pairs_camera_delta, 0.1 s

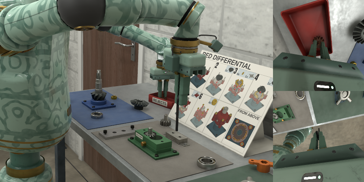R 111 21 1003, -3 96 28, 51 26 -82, 5. L 116 15 1804, -3 96 27, -96 5 -28, 13. Base. Camera 540, 3 -96 -27

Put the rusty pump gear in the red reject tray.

R: position x=+0 y=+0 z=+0 grip=-5 | L: position x=-1 y=+1 z=+0 grip=+10 | base forward=+0 left=+0 turn_left=+0.0
